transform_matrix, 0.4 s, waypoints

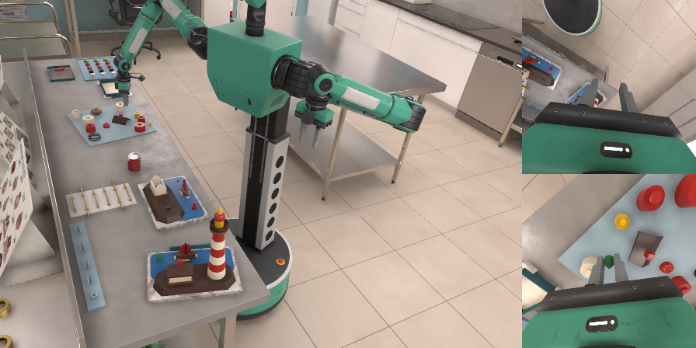R 158 -703 74, 0 0 -100, 70 71 0, 18. L 306 449 411, 0 -2 -100, 1 100 -2, 40. Base. Camera 1384 1017 1085, -68 -47 -56, -62 78 10
right matrix: -0.711 0.703 0.003 0.158 0.703 0.711 0.003 -0.703 0.000 0.005 -1.000 0.074; gripper: 0.018
left matrix: -1.000 0.010 -0.003 0.306 0.010 1.000 -0.018 0.449 0.003 -0.018 -1.000 0.411; gripper: 0.040
base: 0.000 0.000 0.000

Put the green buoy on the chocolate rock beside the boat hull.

right matrix: -0.711 0.703 0.003 0.264 0.703 0.711 0.005 -0.611 0.002 0.006 -1.000 0.104; gripper: 0.000
left matrix: -1.000 0.009 -0.003 0.306 0.010 1.000 -0.019 0.449 0.003 -0.019 -1.000 0.411
